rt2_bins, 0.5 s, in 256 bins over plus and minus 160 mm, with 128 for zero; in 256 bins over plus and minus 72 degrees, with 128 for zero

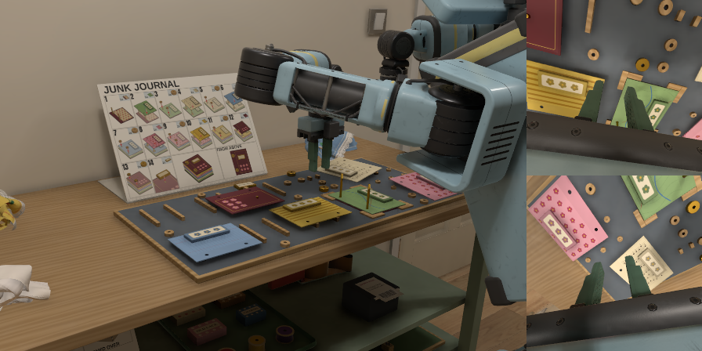R 485 -86 166, -1 0 -100, 36 93 0, 31. L 494 139 98, -1 -1 -100, 4 -100 1, 31. Base. Camera -486 1040 514, 76 -57 -32, -59 -81 3

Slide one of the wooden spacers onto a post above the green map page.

0 150 196 77 128 128 107 182 180 204 116 128 128 131 183 128 128 128
